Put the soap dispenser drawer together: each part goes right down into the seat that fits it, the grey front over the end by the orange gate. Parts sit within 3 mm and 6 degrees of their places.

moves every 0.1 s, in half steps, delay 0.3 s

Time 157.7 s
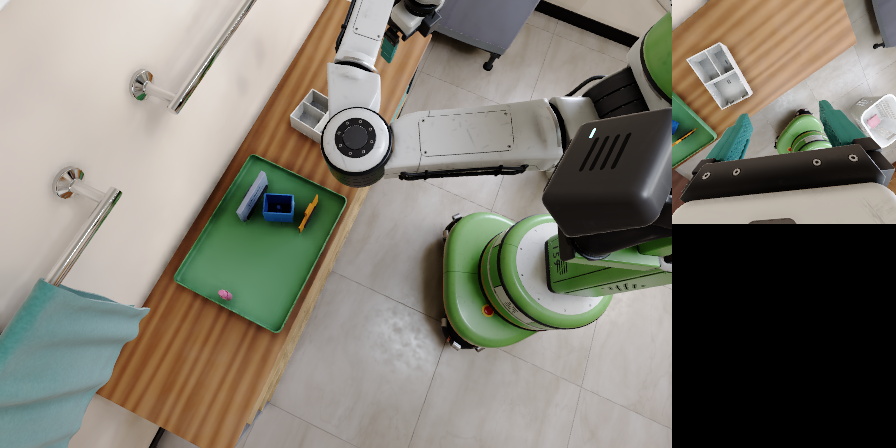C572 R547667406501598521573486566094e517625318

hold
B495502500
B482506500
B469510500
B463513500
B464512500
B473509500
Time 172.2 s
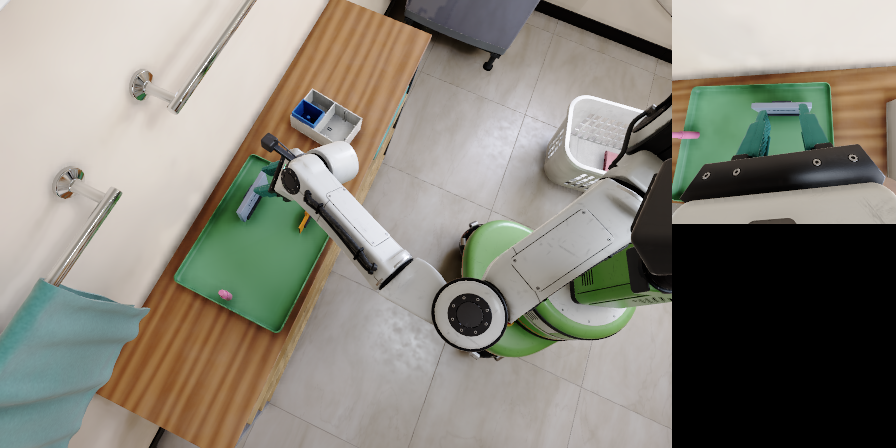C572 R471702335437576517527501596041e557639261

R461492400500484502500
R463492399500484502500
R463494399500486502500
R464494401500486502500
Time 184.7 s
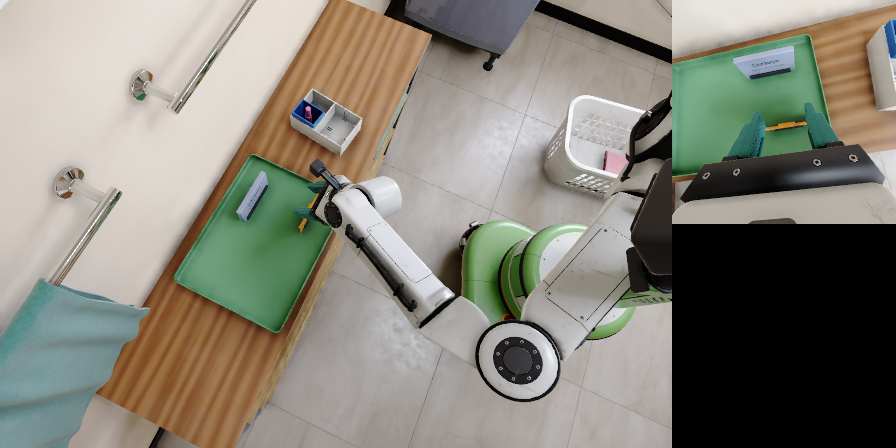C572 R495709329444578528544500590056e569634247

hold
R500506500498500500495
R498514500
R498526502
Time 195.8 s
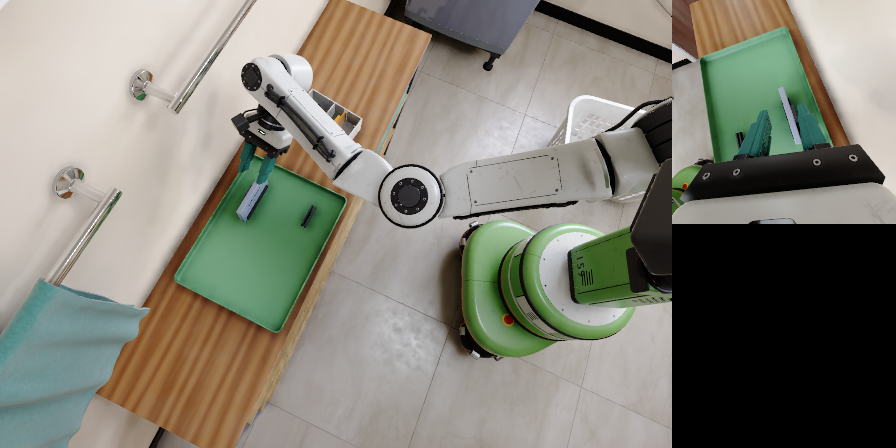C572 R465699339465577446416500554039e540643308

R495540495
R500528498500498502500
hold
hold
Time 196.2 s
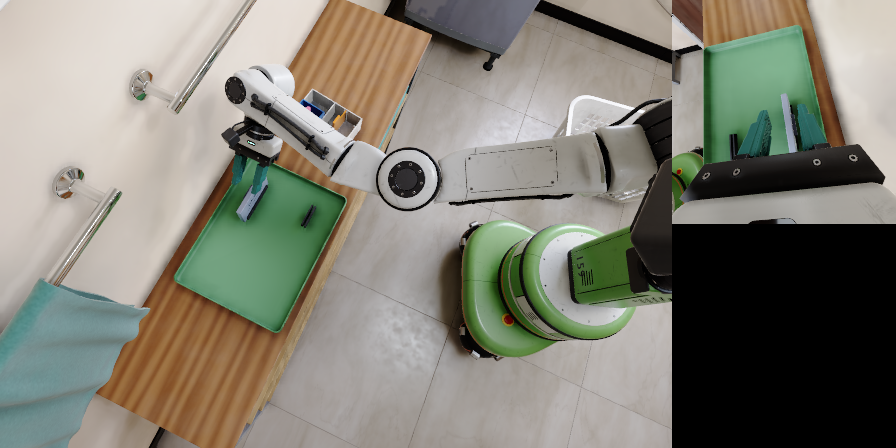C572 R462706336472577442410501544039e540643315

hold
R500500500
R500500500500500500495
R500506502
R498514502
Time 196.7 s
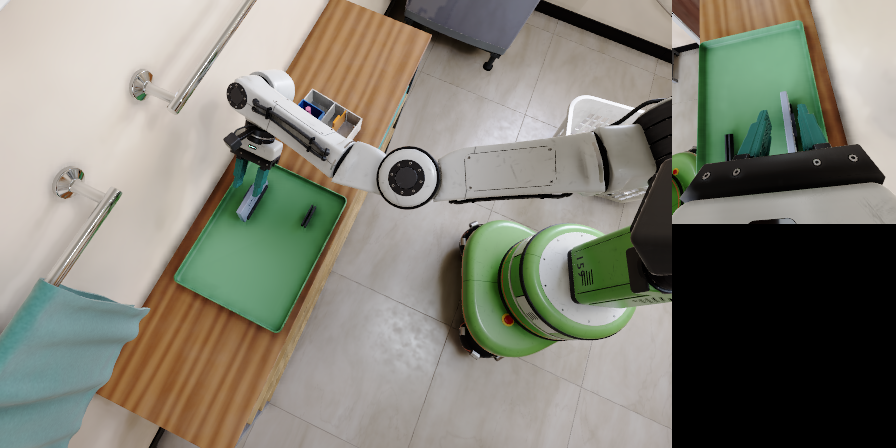C572 R462708336472577442410500543039e540644316

R500526502
R500534500500502500500
R500530500500502500496
R500520500
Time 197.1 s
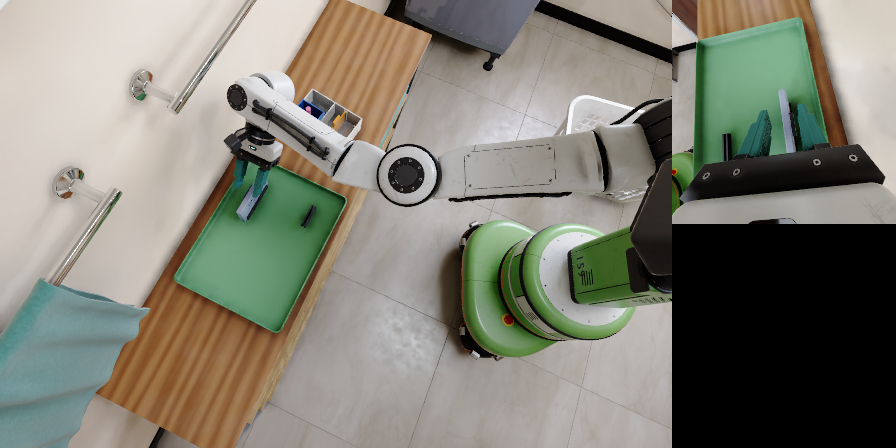C572 R462710336472577442410500543037e540644317

R500510500
hold
hold
R500498500500500500495
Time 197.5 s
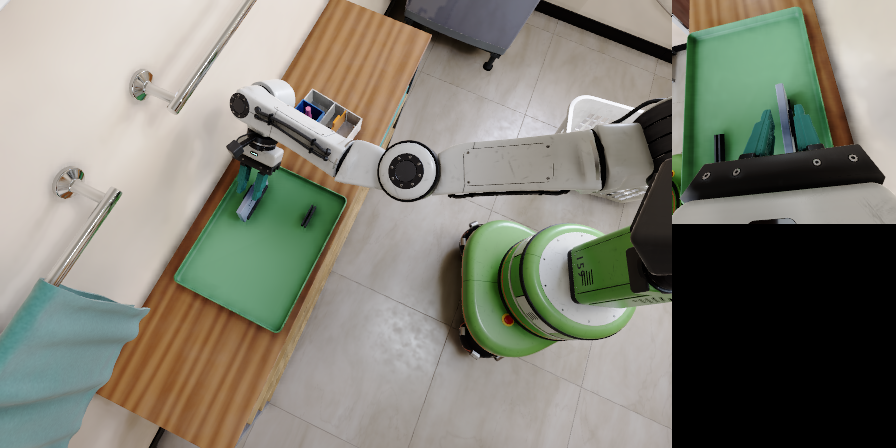C572 R462716336472577442410500544030e541646320

hold
R502498500500500500495
R502500500
R500500500500500500495
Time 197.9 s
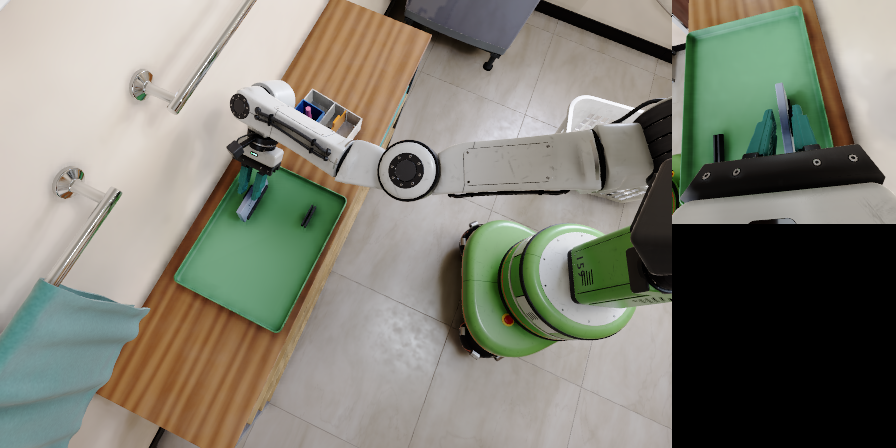C572 R462716336472577442410500544025e541646320

hold
R500498500500500500495
hold
R500500500500500500497
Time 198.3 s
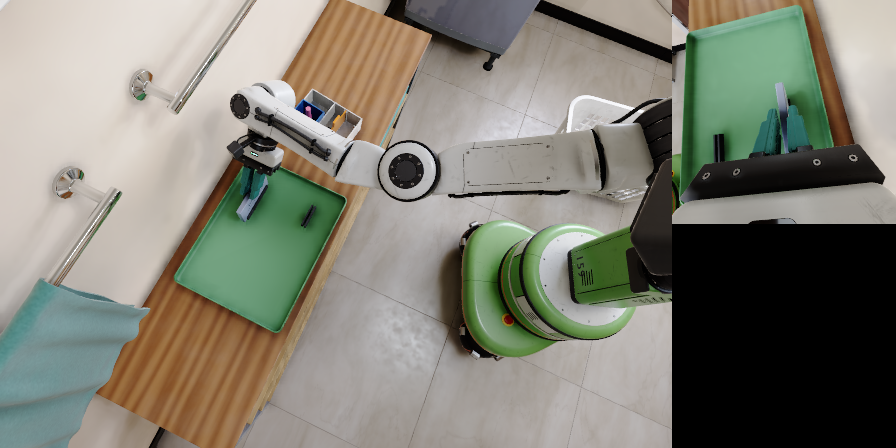C572 R462716336472577442410500544015e541646320

hold
R500500500500500500497
R500500500500500500497
R500500500500500500497
R502500500500500500497
R502500500500500500497
R500500500500500500497
hold
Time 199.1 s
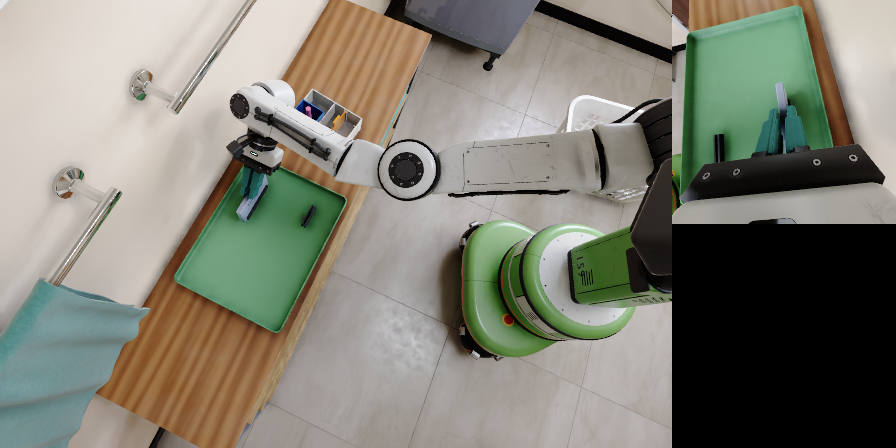C572 R462716336472577442410500544011e541646320

hold
R500490500
R500476500
R502452500
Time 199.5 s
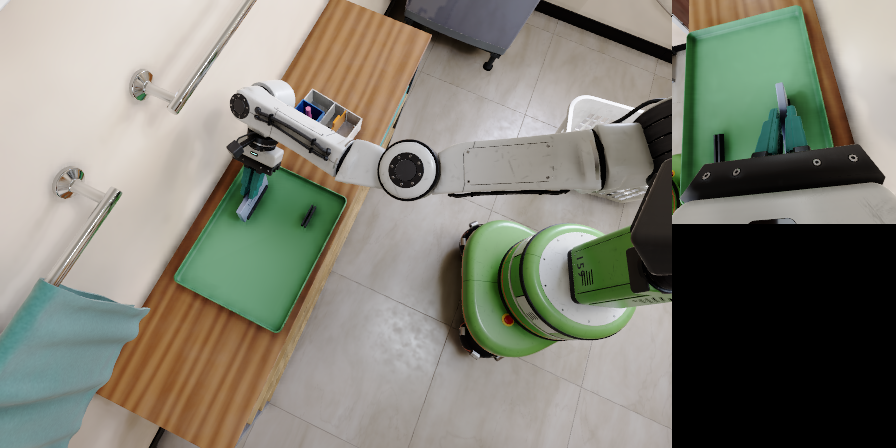C572 R462716336472577442410500544011e541646320

R505436503
R521430514
R540436527500502500500e496486468
R564458542500504500500
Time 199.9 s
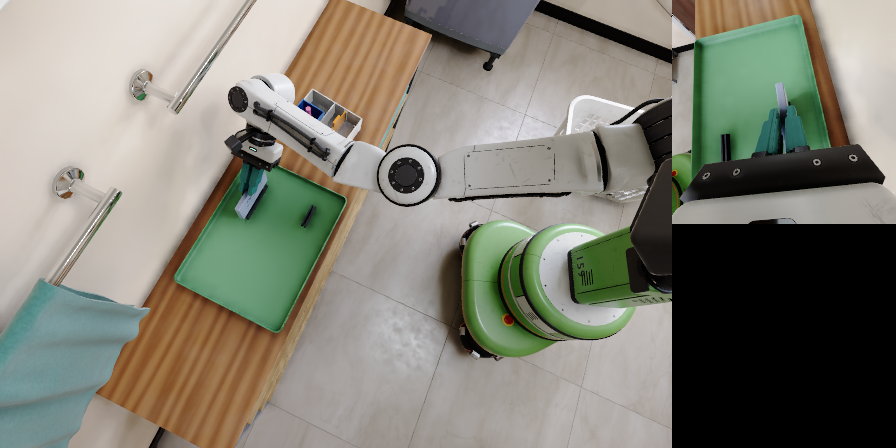C572 R462709336472577442410500544011e541645318

R581480555500504500500
R590494563500504500500
R590494563498504500500e504512507
R593494565498504498500e493488518
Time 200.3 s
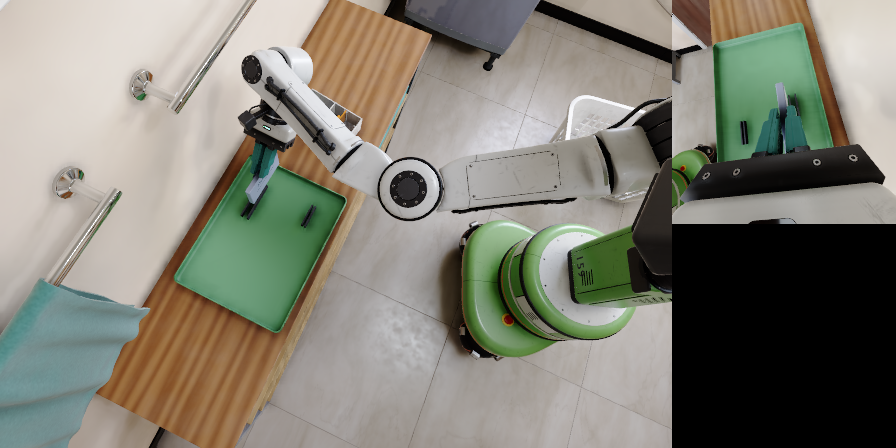C572 R472698343470577443411499546011e540643311

R593494565500504498500e484462524
R593494565500504500500e480448533
R592496563500504498500e483452538
R592496563500504498500e488458549
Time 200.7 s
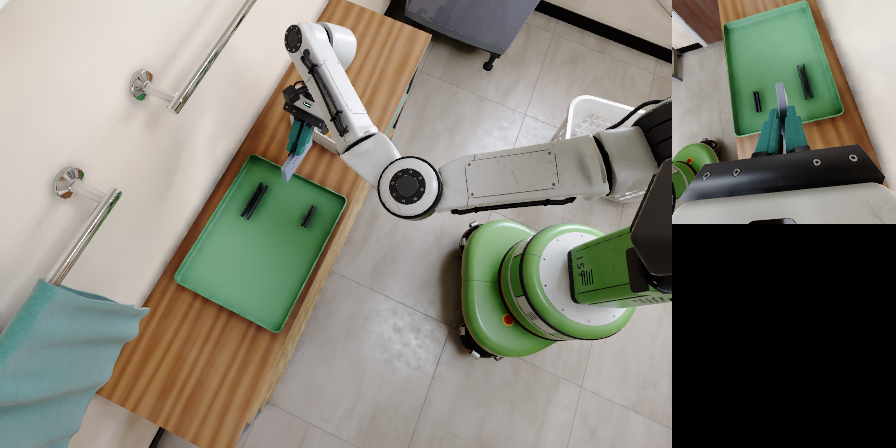C572 R492697357468576444413500549011e541645311

R590496563500504498500e493466556
R583498559500504500500e497472558
R572504551500504500500e501480553
R550520535e503488544
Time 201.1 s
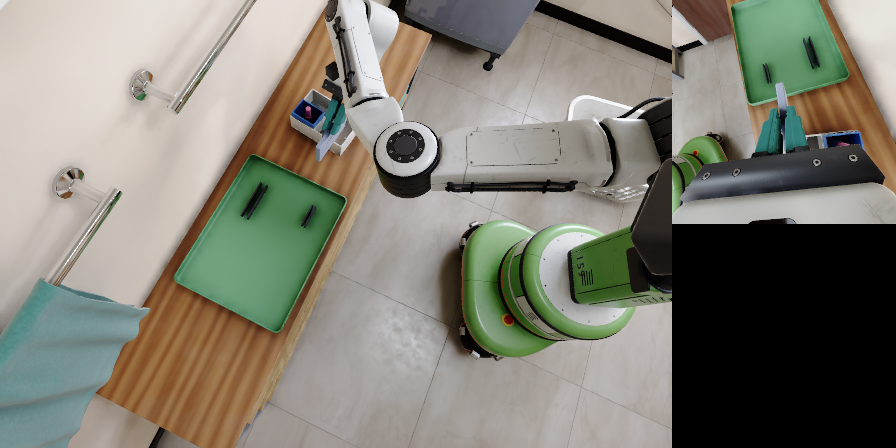C572 R511696370466576445415500553011e537635319

R528534519e504496532
R512532508502500498500e502494518
R503522504e500494512
R500510502e501498504
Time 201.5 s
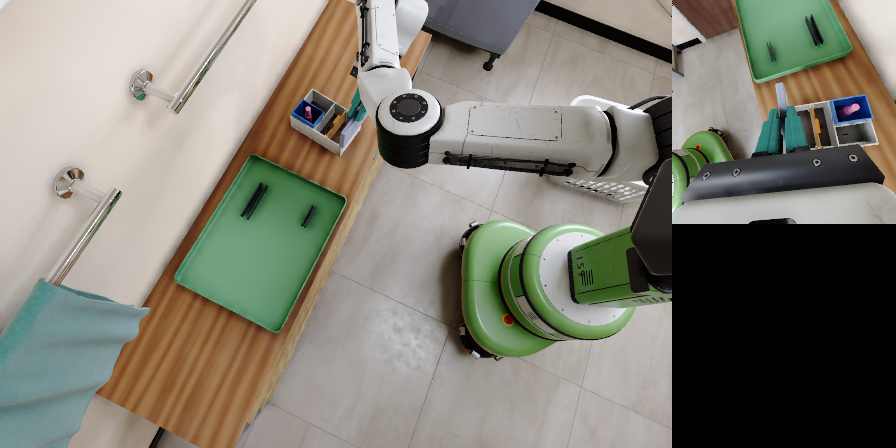C572 R524699379464576446416500555011e537631331

R500502500500500500500
hold
hold
R500506500
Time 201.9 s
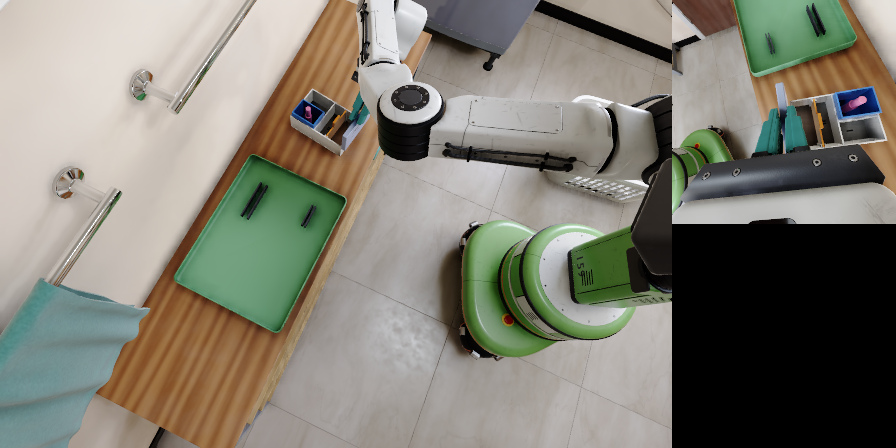C572 R525703380465577446417500555011e537630333

R500514502500500502500e500492508
R498524502e500490512
R496528503e501490516
R498526500e501490516
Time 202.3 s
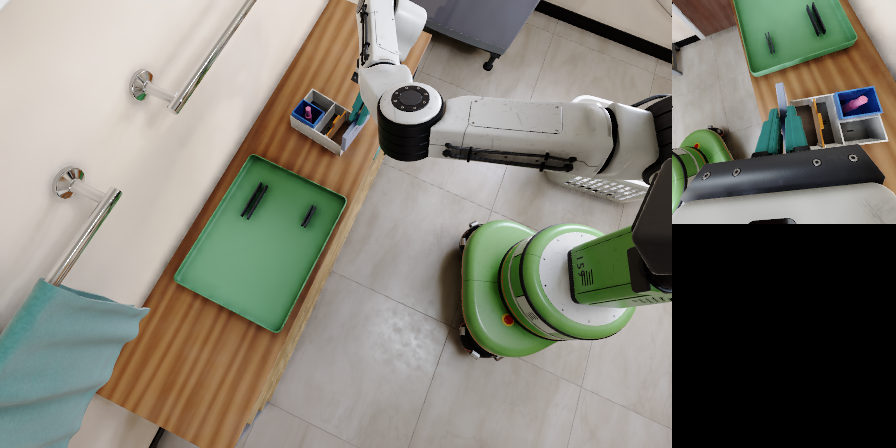C572 R525704379465577446416500555011e538630333

R500518500e502496510
R500512500e501498506
R500510500502502500500e500502502
hold
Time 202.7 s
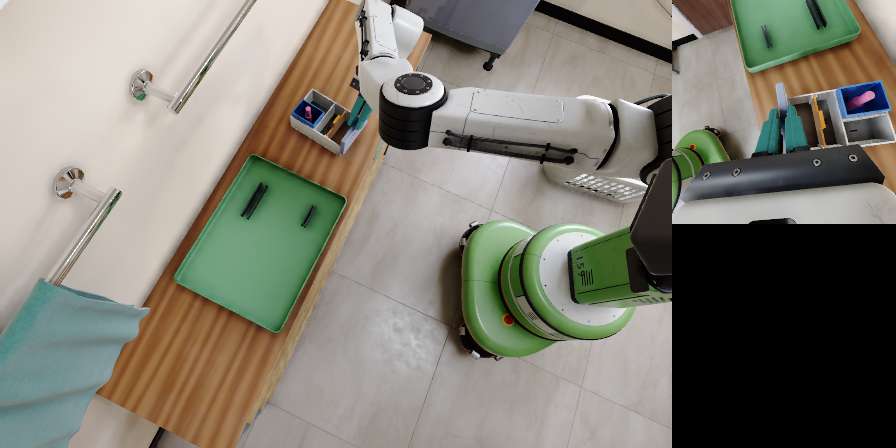C572 R524709380464576446417499555011e538628337

R500500500500500500500
hold
hold
R502504500
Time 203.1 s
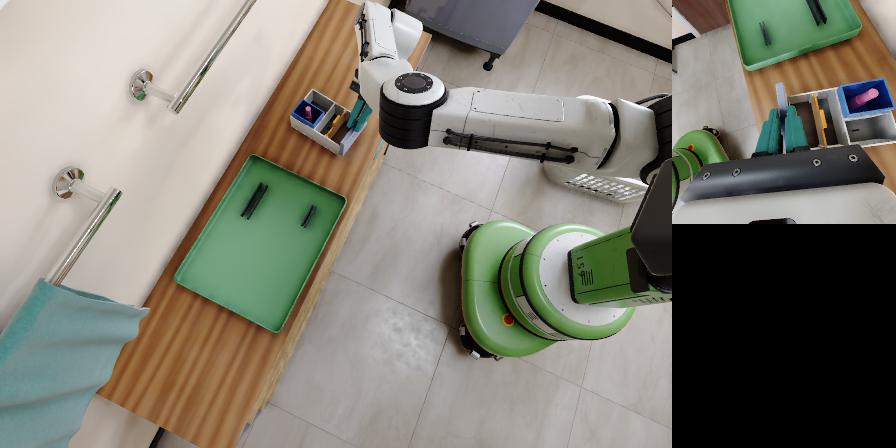C572 R524711380464577447417499556011e538629337

R502512500
R500522500
R500528500
R500524500
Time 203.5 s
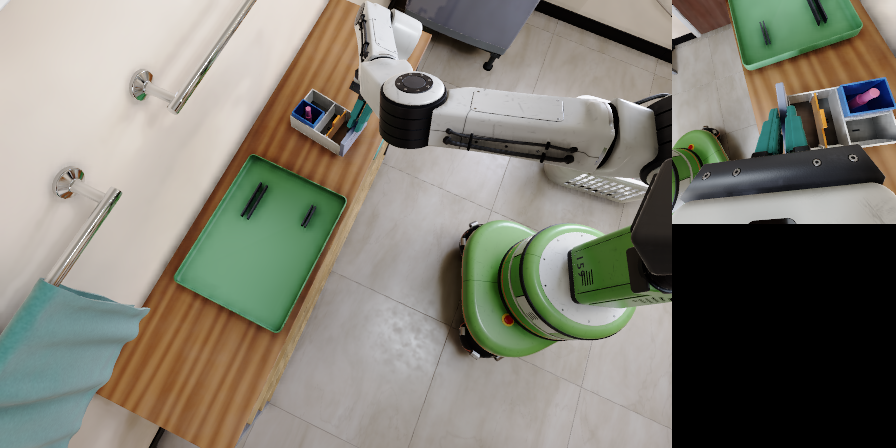C572 R524712380464577447417499555011e538629338

R500514500
hold
hold
R500502500500500500515
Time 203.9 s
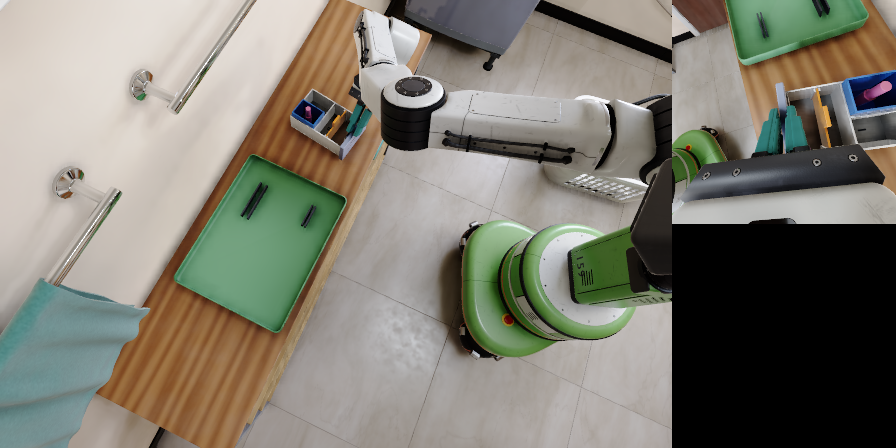C572 R524717380464577447417499555011e539632339

hold
hold
hold
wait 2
R502496500
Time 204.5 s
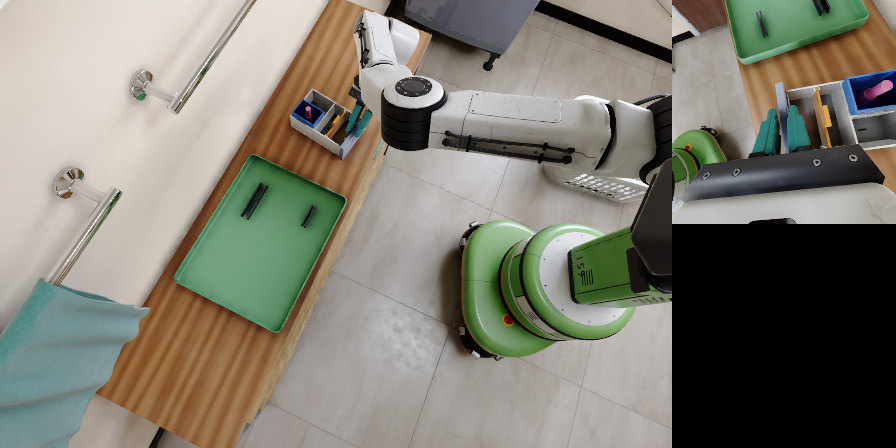C572 R524717380464577447417499555020e539633339

R502488500
R500472500
R503456504
R509442513500500500540e492454510
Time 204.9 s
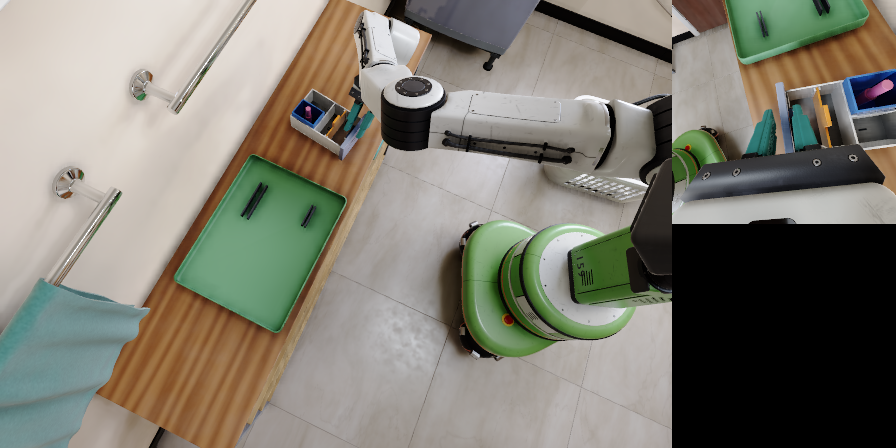C572 R524717380464576447417499555026e539633339

R518434527500500500540e496436529
R524436536500500500540e503434544
R525446534500500500540e506448542
R520460527500500500540e506468527
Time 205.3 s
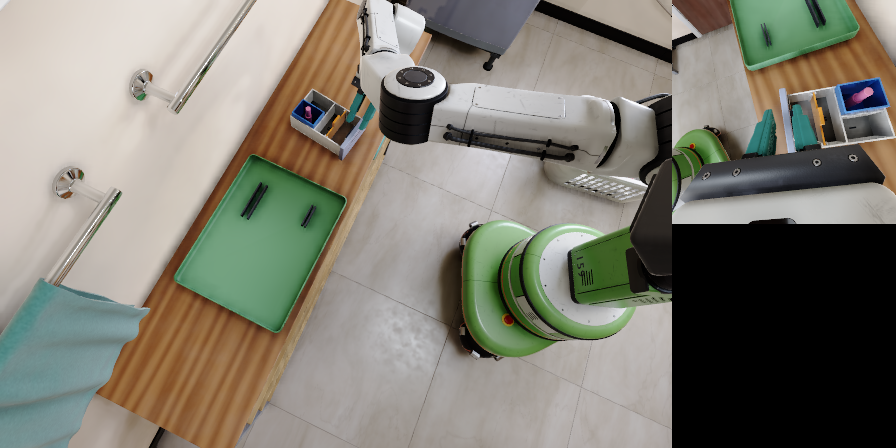C572 R526707382464577447417499556026e538627339

R512474518500500500540
R506484509500500500540
R503494504500500500535
hold
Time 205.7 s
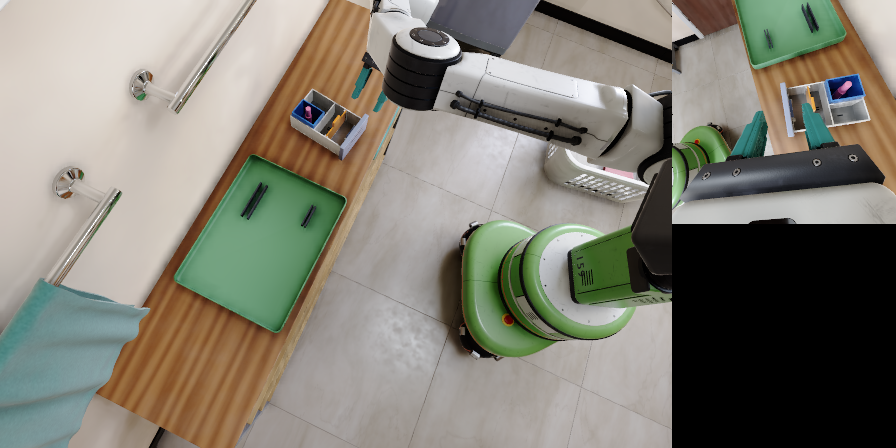C572 R530697388463577447417499556055e539616346

hold
hold
hold
hold
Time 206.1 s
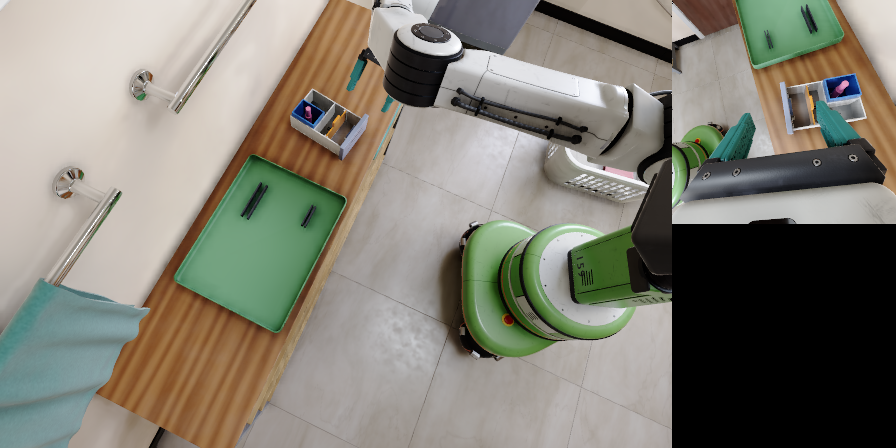C572 R531695389463577447417499556091e539615347

hold
hold
hold
hold
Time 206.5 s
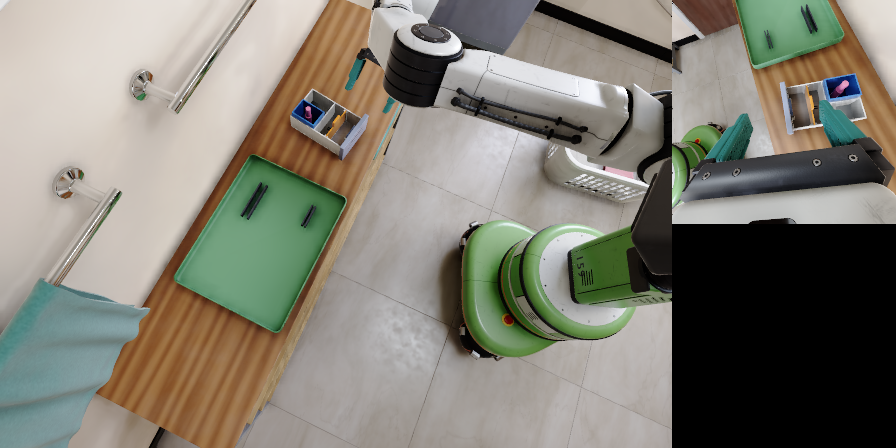C572 R531695389463577447417499556094e539615347

hold
hold
hold
hold
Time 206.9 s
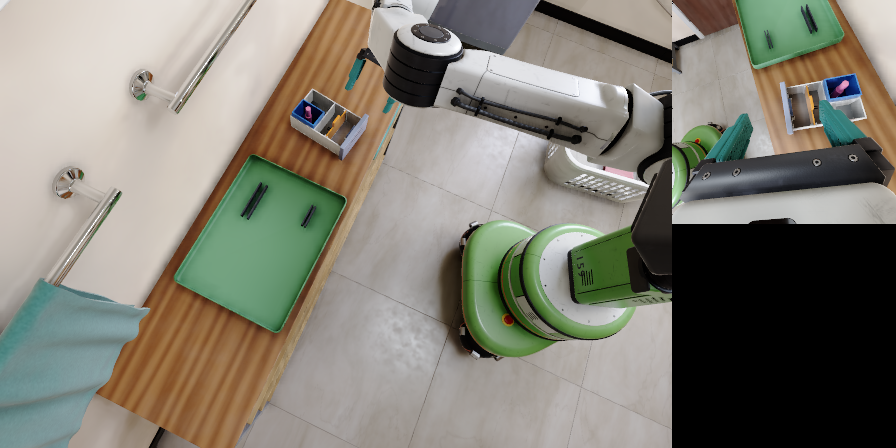C572 R531695389463577447417499556094e539615347

done
